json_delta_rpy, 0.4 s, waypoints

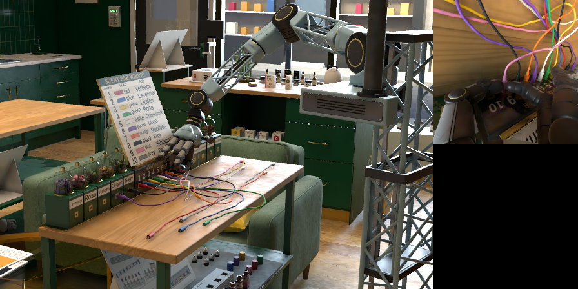R 713 224 922, -11 52 -85, -31 80 52, 3, tips 0 -16 159, 30 99 175, 0 11 161, -30 116 164. Base. Camera -1015 1937 1569, 65 -73 -22, -74 -67 2

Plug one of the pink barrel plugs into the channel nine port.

{"arm": {"position": {"x": 2.2, "y": 1.4, "z": -0.1}, "rotation": {"roll": -1.0, "pitch": 0.8, "yaw": -1.9}, "grip": 0.00, "thumb": {"thumb_x": 0.0, "thumb_y": 18.2, "thumb_z": -12.5}, "index": {"index_x": 0.0, "index_y": -0.2, "index_z": 0.1}, "middle": {"middle_x": 0.0, "middle_y": -25.4, "middle_z": -18.9}, "ring": {"ring_x": 0.0, "ring_y": -6.5, "ring_z": 4.6}}, "base": {"forward": 0.6, "left": 0.0, "turn_left": 0.0}}
